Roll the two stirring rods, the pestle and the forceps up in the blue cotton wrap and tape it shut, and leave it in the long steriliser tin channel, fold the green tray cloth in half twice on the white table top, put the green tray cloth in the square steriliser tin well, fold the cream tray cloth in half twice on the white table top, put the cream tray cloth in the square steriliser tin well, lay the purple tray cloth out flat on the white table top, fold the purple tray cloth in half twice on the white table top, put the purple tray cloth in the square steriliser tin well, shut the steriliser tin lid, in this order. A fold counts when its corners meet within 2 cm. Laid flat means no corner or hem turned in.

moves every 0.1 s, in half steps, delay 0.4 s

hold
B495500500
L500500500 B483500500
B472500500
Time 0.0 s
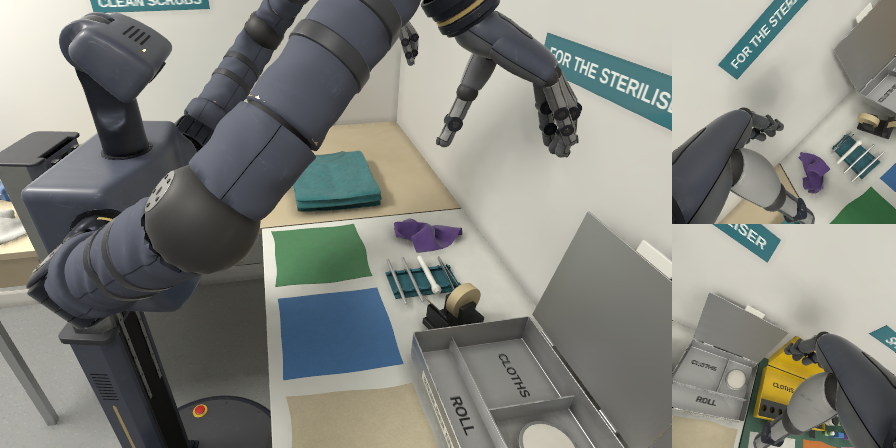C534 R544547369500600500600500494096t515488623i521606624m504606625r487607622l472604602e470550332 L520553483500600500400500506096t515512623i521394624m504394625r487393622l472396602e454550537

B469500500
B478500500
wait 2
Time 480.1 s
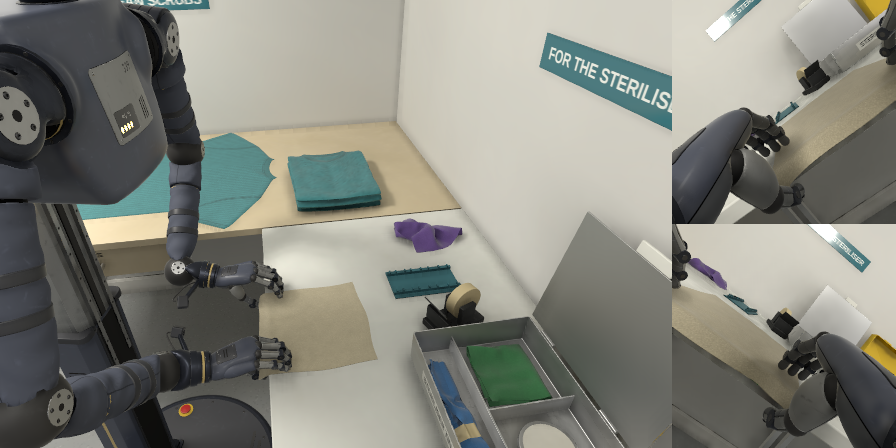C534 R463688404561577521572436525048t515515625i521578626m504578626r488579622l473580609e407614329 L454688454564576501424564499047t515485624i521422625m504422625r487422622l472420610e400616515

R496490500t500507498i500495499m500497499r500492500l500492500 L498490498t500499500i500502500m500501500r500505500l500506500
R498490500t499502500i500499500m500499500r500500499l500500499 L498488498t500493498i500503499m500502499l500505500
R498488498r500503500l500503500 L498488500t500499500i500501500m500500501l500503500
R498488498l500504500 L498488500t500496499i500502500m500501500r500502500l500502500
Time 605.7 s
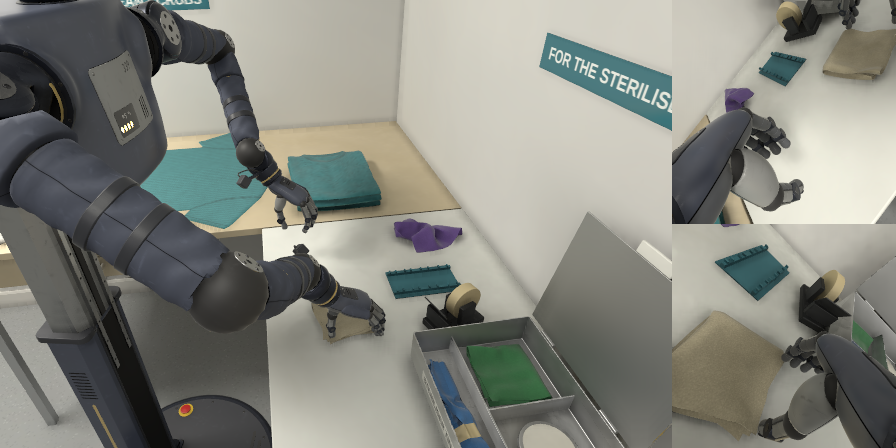C534 R505680422501600500596499528077t515501625i521593626m504593626r487593621l472595607e466587349 L469663495501600500402501521041t516481624i521425625m503425625r487424621l473422609e418564559

hold
hold
hold
hold
hold
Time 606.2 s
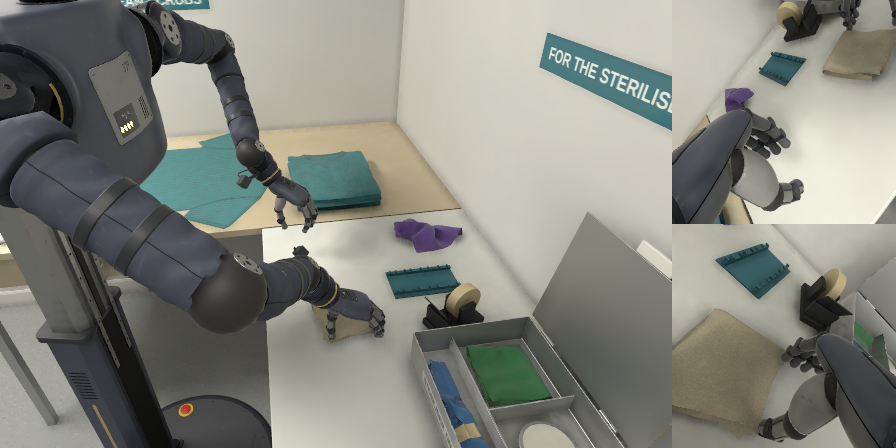C534 R505681422502600500596498528078t515501625i521593626m504594626r487594621l472595607e466587349 L469663495501600500402501521041t516481624i521425625m503425625r487424621l473422609e418564559

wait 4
R500504500
R500506500
R498508500
R500508500
R500508500
R500508502e503500508
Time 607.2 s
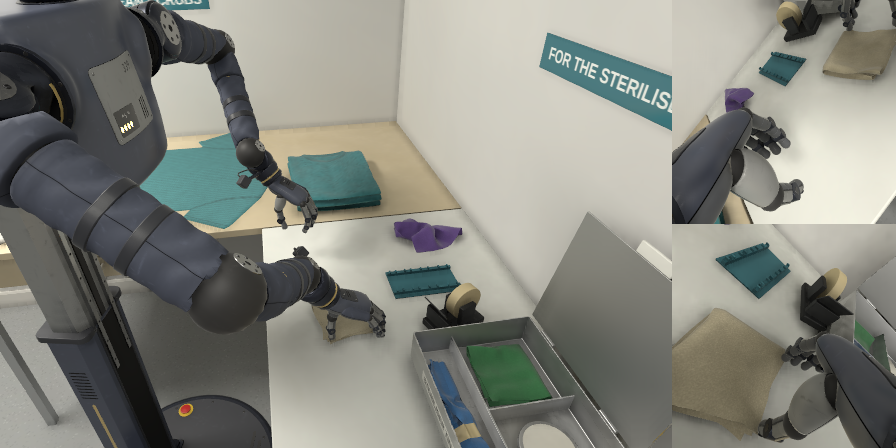C534 R505681422501600500596499528079t515501625i521593626m504597626r487597621l472598606e466587349 L469663495501600500402501521041t516481624i521425625m503425625r487424621l473422609e418564559

R498508502
R500506500
R500504500
hold
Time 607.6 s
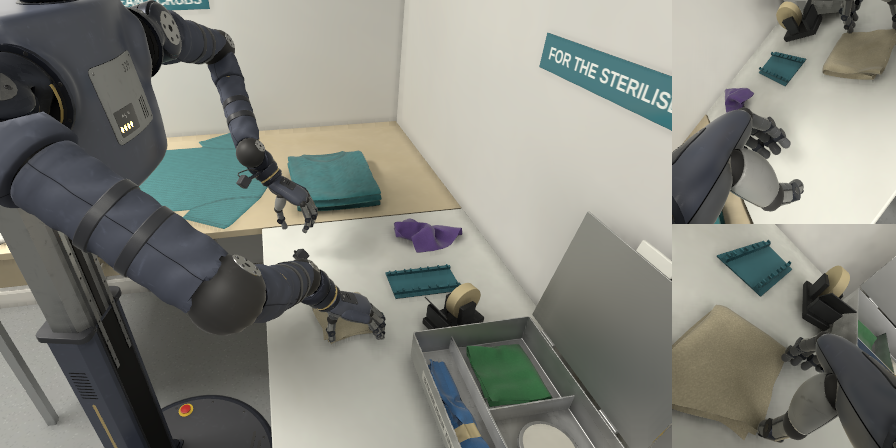C534 R505683422501600500596499528079t515501625i521593626m504597626r487597621l472598606e465588350 L469663495501600500402501521041t516481624i521425625m503425625r487424621l473422609e418564559

hold
Ri500501501m500506500
Ri500500501
Ri500501501
R500504498i500504500
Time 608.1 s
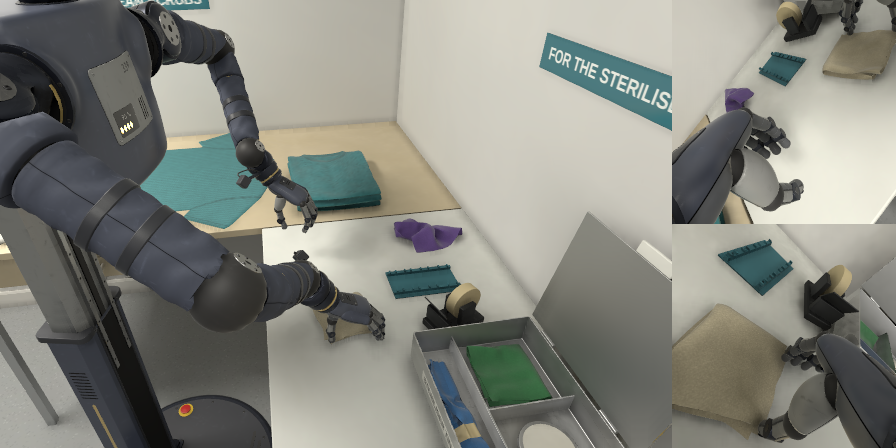C534 R505684422502600500596498528079t515501625i521593626m504597626r487597621l472598606e465589351 L469663495501600500402501521041t516481624i521425625m503425625r487424621l473422609e418564559

hold
Ri500506499
Ri500506499
hold
hold
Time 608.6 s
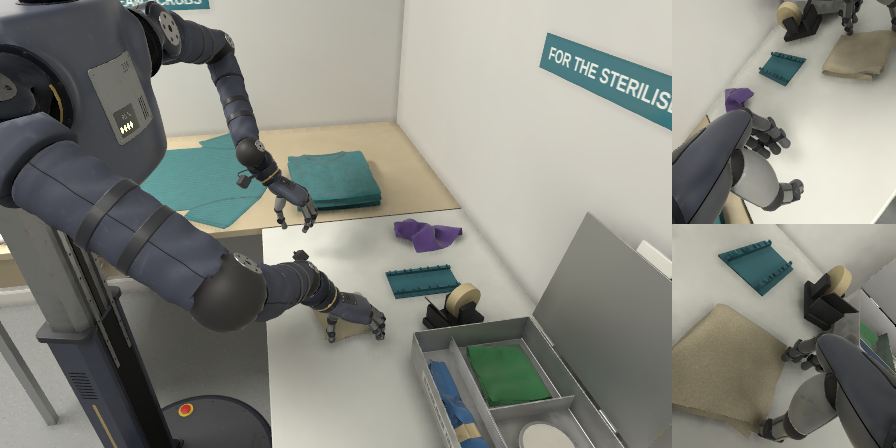C534 R505684422502600500596498528083t515501625i521594627m504603626r487597621l472598606e465589351 L469663495501600500402501521041t516481624i521425625m503425625r487424621l473422609e418564559

hold
R500492500t500503500i500499500m500497500r500495500l500497501
R498482500t500511500i500491500m500489500r500488500l500490503
R498476500t500511500r500487500
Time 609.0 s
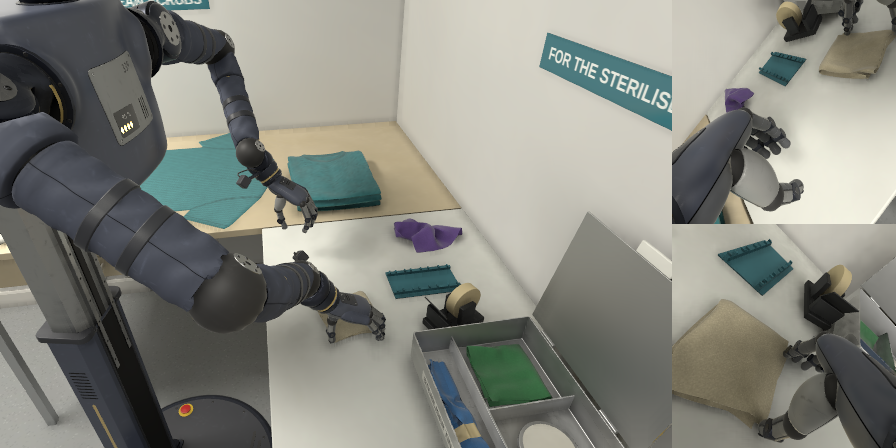C534 R505684422502600500596498528086t515501625i521601626m504603626r487597621l472598606e465589351 L469663495501600500402501521041t516481624i521425625m503425625r487424621l473422609e418564559

R492476501t500511500i501494499m500489500r500488500l500490502
R476480504t500509500i501493499m500489500r500489500l500493501
R460486506t500503500i500491500m500488500r500495500l500494500e499496492
R450492507500498502500t500502500i500490500m500488500r500495500l500495500
